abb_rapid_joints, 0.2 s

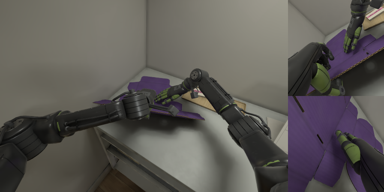R joints 46 37 -29 62 72 -78 -60, 565 -323 0, -1 -9 -100, 48 87 -8, 29, tips 55 104 75, 26 144 97, 6 152 104, -18 145 97, -40 123 85. L joints 72 5 -83 101 28 -77 67, 466 -149 134, 20 -11 -97, -86 46 -23, 29, tips 15 -16 107, 16 -78 108, 6 -43 75, -10 -40 66, -21 -39 59. Torso joints 378. Base. Head -15 44. Camera 100 -23 571, 70 -19 -69, -26 -96 0
T_ROB_R: MoveAbsJ [45.5,37.2,-28.6,61.6,72.5,-78.0,-60.5], vmax, fine, tool0;
T_ROB_R: g_MoveTo 29.0;
T_ROB_R: Set_thumb [55.3,103.8,74.8];
T_ROB_R: Set_index [26.3,143.6,97.0];
T_ROB_R: Set_middle [6.4,151.9,103.5];
T_ROB_R: Set_ring [-17.9,145.2,97.4];
T_ROB_R: Set_little [-39.8,123.3,84.9];
T_ROB_L: MoveAbsJ [72.2,4.7,-82.7,100.9,27.7,-77.5,67.2], vmax, fine, tool0;
T_ROB_L: g_MoveTo 29.3;
T_ROB_L: Set_thumb [15.4,-16.2,106.8];
T_ROB_L: Set_index [16.1,-77.7,107.7];
T_ROB_L: Set_middle [6.2,-43.4,74.5];
T_ROB_L: Set_ring [-9.7,-40.0,66.0];
T_ROB_L: Set_little [-21.2,-39.3,59.3];
Set_torso [377.9];
Set_base [0.0,0.0,0.0];
Set_head [-15.3,43.6];

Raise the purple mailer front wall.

T_ROB_R: MoveAbsJ [49.1,36.2,-31.8,62.4,69.5,-82.9,-57.1], vmax, fine, tool0;
T_ROB_R: g_MoveTo 14.7;
T_ROB_R: Set_thumb [55.3,103.8,74.7];
T_ROB_R: Set_index [26.7,143.3,96.7];
T_ROB_R: Set_middle [16.7,124.0,123.6];
T_ROB_R: Set_ring [-17.8,145.1,97.5];
T_ROB_R: Set_little [-39.8,123.8,85.2];
T_ROB_L: MoveAbsJ [68.9,6.5,-86.4,104.7,25.1,-78.4,70.4], vmax, fine, tool0;
T_ROB_L: g_MoveTo 29.0;
T_ROB_L: Set_thumb [15.4,-16.1,106.1];
T_ROB_L: Set_middle [6.2,-43.4,74.7];
T_ROB_L: Set_ring [-9.8,-40.1,66.5];
T_ROB_L: Set_little [-20.6,-39.3,59.4];
Set_base [0.1,0.0,0.0];
Set_head [-15.1,43.6];
